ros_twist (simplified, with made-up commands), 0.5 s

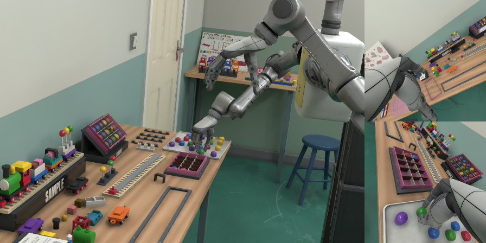R 475 -313 28, 0 0 -100, 78 63 0, 10, tips 15 31 134, 16 68 136, 7 47 80, -11 43 71. L 349 540 506, 0 0 -100, -100 0 0, 104, tips 9 10 133, 25 -112 135, 6 -113 135, -11 -113 131. Base. Camera 324 1904 802, 11 -95 -28, -99 -13 8

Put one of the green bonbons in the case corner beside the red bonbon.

right_twist: {linear: {x: 0.001, y: 0.001, z: 0.033}, angular: {x: 0.00, y: 0.00, z: 0.00}}
right_gripper: {position: 0.000}
right_thumb: {thumb_x: 0.000, thumb_y: 0.016, thumb_z: -0.003}
right_index: {index_x: 0.002, index_y: -0.010, index_z: -0.004}
right_middle: {middle_x: 0.000, middle_y: 0.000, middle_z: -0.009}
right_ring: {ring_x: 0.000, ring_y: 0.001, ring_z: -0.009}
left_twist: {linear: {x: 0.000, y: 0.000, z: 0.000}, angular: {x: 0.00, y: 0.00, z: 0.00}}
left_gripper: {position: 0.104}
left_thumb: {thumb_x: 0.000, thumb_y: 0.000, thumb_z: 0.000}
left_index: {index_x: 0.000, index_y: 0.000, index_z: 0.000}
left_middle: {middle_x: 0.000, middle_y: 0.000, middle_z: 0.000}
left_ring: {ring_x: 0.000, ring_y: 0.000, ring_z: 0.000}
cmd_vel: {linear: {x: 0.000, y: 0.000}, angular: {z: 0.000}}
